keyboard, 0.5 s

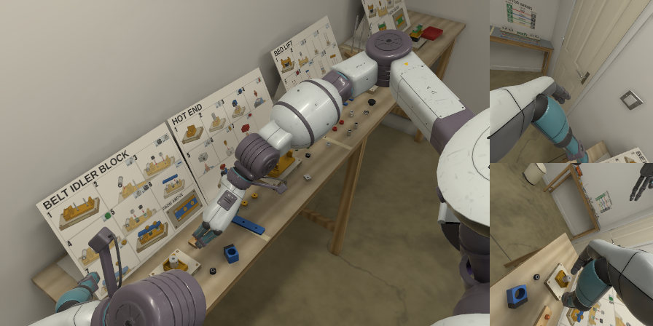R -96 880 742, -41 89 20, -46 -1 -89, 29, tips 21 24 153, 22 92 154, 8 54 93. L -286 592 348, -42 61 67, 74 -19 64, 119, tips 21 13 152, 30 -130 154, 6 -130 154. Base. Camera 1017, 0 65 76, 100 0 0

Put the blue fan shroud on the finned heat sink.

R> d33 f19 w14 q25 l3
